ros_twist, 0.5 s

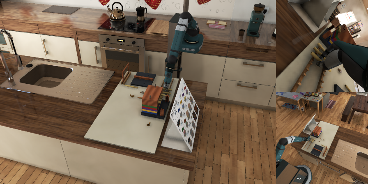R 9 -640 41, -13 -4 -99, 8 -100 3, 0, tips 15 36 124, 17 58 125, 7 44 66. Base. Camera 432 -2249 1227, -31 74 -59, 93 37 -2

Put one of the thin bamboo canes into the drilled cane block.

twist: {linear: {x: 0.020, y: -0.092, z: 0.175}, angular: {x: -0.35, y: -0.02, z: 0.00}}
gripper: {position: 0.000}
thumb: {thumb_x: 0.000, thumb_y: 0.000, thumb_z: 0.000}
index: {index_x: 0.000, index_y: 0.000, index_z: 0.000}
middle: {middle_x: 0.000, middle_y: 0.002, middle_z: -0.006}
cmd_vel: {linear: {x: 0.000, y: 0.000}, angular: {z: 0.000}}
